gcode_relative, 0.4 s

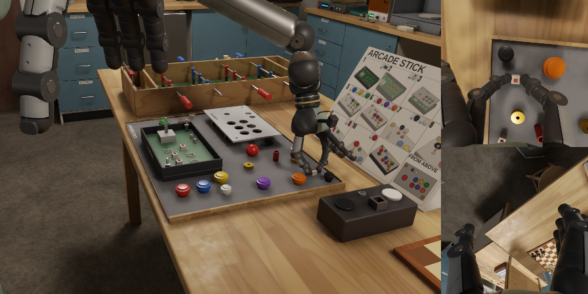R 492 -266 417, 0 0 -100, 0 100 0, 126, tips 0 -75 145, 23 74 147, 0 74 147, -23 74 147. L 683 367 32, 22 -24 -94, -81 -58 -4, 12, tips 0 18 146, 23 -99 133, 0 -12 147, -23 -100 131. Base. Camera 655 -545 507, -20 88 -44, 97 23 2

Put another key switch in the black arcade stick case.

T1 G91 G1 X0.7 Y0.0 Z-0.3
T2 G91 G1 X-15.7 Y-1.5 Z39.6 A0.0 B0.0 C0.0 S0.0
T2 M100 (thumb) 0.0 -6.6 -3.9
T2 M100 (index) 0.0 8.2 7.1
T2 M100 (middle) 0.0 11.1 -6.6
T2 M100 (ring) 0.0 8.4 7.2
